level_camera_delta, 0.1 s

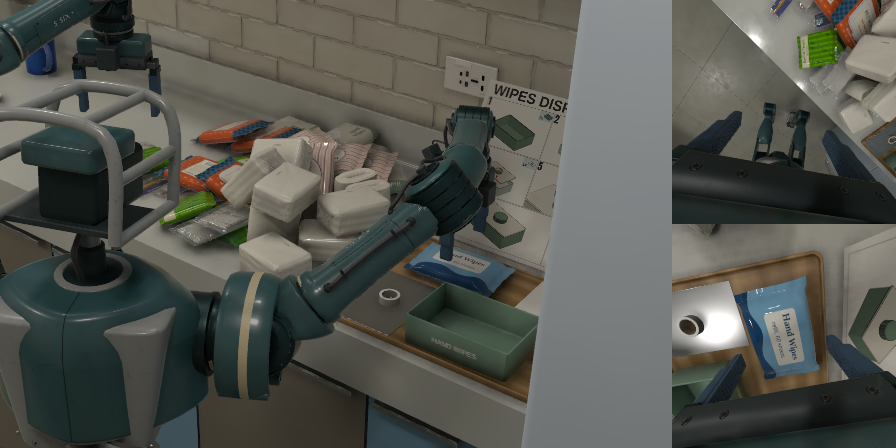R 236 865 1563, 1 100 0, 56 0 83, 110. L -343 660 1622, 0 100 0, 99 0 -13, 110. Base. Camera 943, 1 47 88, 100 -2 0

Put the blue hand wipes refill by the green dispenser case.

R499502500500500500500 B500500500
